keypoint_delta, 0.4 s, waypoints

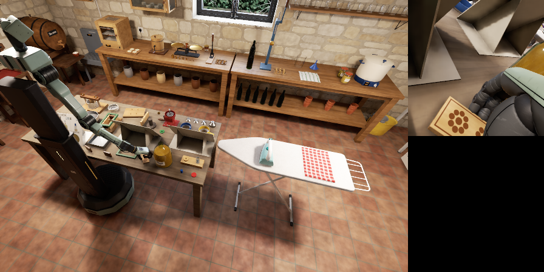R -497 1428 1095, 1 100 0, 93 -1 37, 53, tips 20 15 149, 31 88 150, 8 88 150, -14 48 76. Base. Camera 1447, 2 72 69, 100 -3 0

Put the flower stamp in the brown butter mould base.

R500480500516501506487500495t501514499i499493499m500493498r500501495 B500500500
